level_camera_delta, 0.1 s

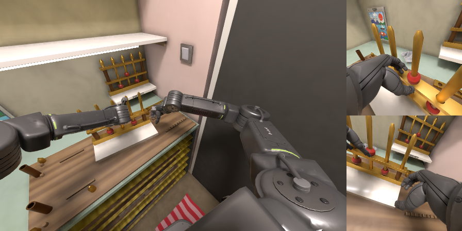R -99 433 452, -31 94 -12, -40 -1 92, 38, tips 12 14 104, 20 65 105, 5 65 105, -8 34 55, -18 32 50. L -306 432 450, -2 79 62, 100 0 3, 43, tips 13 -11 105, 20 -67 106, 5 -67 105, -8 -34 52, -18 -34 46. Base. Camera 592, 0 67 74, 100 0 0

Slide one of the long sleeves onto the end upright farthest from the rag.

R522511436499507501501t500500500i500500500m500500500r500500500l500500500 L491472453500500500501t500501500i500500500m500500500r500500502l501500503 B500500500
